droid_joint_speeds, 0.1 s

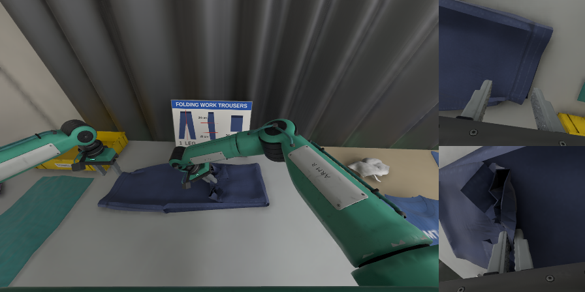R joints 86 -9 -116 71 -93 102 -100, 547 30 35, 1 -61 -79, -2 79 -61, 8. L joints 74 74 -79 106 84 -87 32, 523 454 132, 0 0 -100, -1 100 0, 54. Torso joints 632. Base. Head 0 42. Camera 139 3 630, 74 0 -67, 0 -100 0

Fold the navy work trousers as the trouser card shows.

[0.00, -0.03, 0.01, -0.03, 0.01, 0.01, -0.01, 0.69, 0.00, 0.00, 0.00, 0.00, 0.00, 0.00, 0.00, 0.51, 0.000, 0.000, 0.000, 0.00, 0.00, 0.00]
